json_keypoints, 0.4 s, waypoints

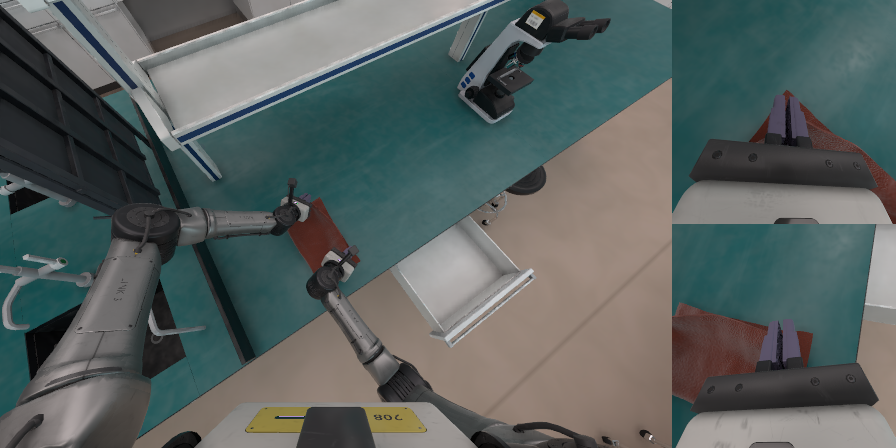R 402 -47 940, 65 -50 -57, -61 -79 0, 4. L 605 111 945, 74 -37 -57, -44 -90 1, 3. Base. Head 0 69. Camera 216 0 1691, 36 0 -93, 0 -100 0
{"right": {"points": [324.4, 12.9, 1009.1, 409.6, -37.6, 940.3, 395.3, -56.2, 940.2]}, "left": {"points": [516.8, 155.2, 1012.6, 600.1, 100.6, 944.6, 610.4, 121.5, 944.5]}, "base": [0.0, 0.0, 0.000], "head": [0.000, 1.199]}

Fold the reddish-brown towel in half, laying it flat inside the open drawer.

{"right": {"points": [321.5, 16.3, 1012.7, 405.6, -35.9, 944.2, 393.4, -51.8, 944.2]}, "left": {"points": [514.3, 158.2, 1017.3, 596.8, 102.2, 949.2, 608.4, 125.4, 949.0]}, "base": [-0.1, 0.1, 0.000]}
